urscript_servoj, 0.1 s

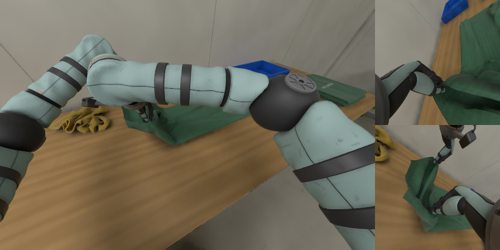R joints 121 16 -73 77 103 -113 127, 546 139 166, 0 0 -100, 100 -7 0, 0, tips 11 39 105, 18 38 104, 1 45 107. L joints 95 49 -45 57 98 -87 29, 742 221 166, 0 0 -100, -93 37 0, 0, tips 12 -31 105, 18 -42 106, 5 -43 106. Torso joints 134. Base. Head 0 28. Camera 233 1 442, 72 0 -70, 0 -100 0
servoj([2.1106, 0.2829, -1.2765, 1.3403, 1.7963, -1.9745, 2.2090]) # right
rq_move(255) # right
set_thumb([0.011, 0.039, 0.105]) # right
set_index([0.018, 0.038, 0.104]) # right
set_middle([0.001, 0.045, 0.107]) # right
servoj([1.6563, 0.8543, -0.7811, 0.9888, 1.7037, -1.5116, 0.4990]) # left
rq_move(255) # left
set_thumb([0.012, -0.031, 0.105]) # left
set_index([0.018, -0.042, 0.106]) # left
set_middle([0.005, -0.043, 0.106]) # left
set_torso([0.134])
set_base([0.000, 0.000, 0.0000])
set_head([0.0013, 0.4878])

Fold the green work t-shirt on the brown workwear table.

servoj([2.1182, 0.2971, -1.2757, 1.3418, 1.8144, -1.9876, 2.2115]) # right
set_thumb([0.017, 0.069, 0.088]) # right
set_index([0.015, 0.021, 0.094]) # right
set_middle([0.005, 0.030, 0.099]) # right
servoj([1.6814, 0.8350, -0.7883, 0.9614, 1.6976, -1.5223, 0.5192]) # left
rq_move(254) # left
set_thumb([0.016, -0.063, 0.089]) # left
set_index([0.015, -0.021, 0.094]) # left
set_middle([0.004, -0.031, 0.099]) # left
